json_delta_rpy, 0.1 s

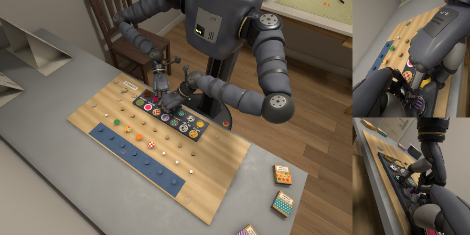R 383 -8 834, 21 27 -94, 56 75 34, 0, tips 33 78 94, 29 110 121, 5 41 64, -10 37 58, -22 37 55. L 414 50 848, 0 0 -100, -80 61 0, 22, tips 16 -20 106, 17 -72 108, 6 -44 74, -10 -40 66, -21 -39 60. Base. Camera 785 420 1582, -41 -36 -84, -67 74 1

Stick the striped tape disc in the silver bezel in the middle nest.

{"right": {"position": {"x": -0.5, "y": 0.2, "z": -1.4}}, "left": {"position": {"x": -0.2, "y": 0.1, "z": -1.5}, "grip": 0.21}}
